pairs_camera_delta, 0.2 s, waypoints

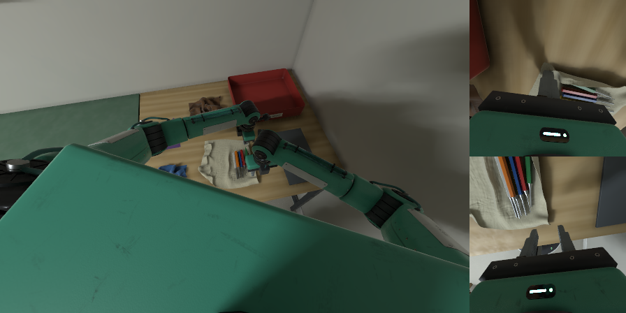R 96 62 743, 0 47 89, 98 -18 9, 40. L 53 -73 899, -1 47 88, 21 87 -45, 0. Base. Head 18 62. Camera 779, 0 -47 -88

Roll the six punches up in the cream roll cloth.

R: position x=+0 y=+0 z=+0 | L: position x=+0 y=-5 z=-9 grip=+1 | base forward=+0 left=+0 turn_left=+0.0 | head pan=-0.1 tilt=+0.0
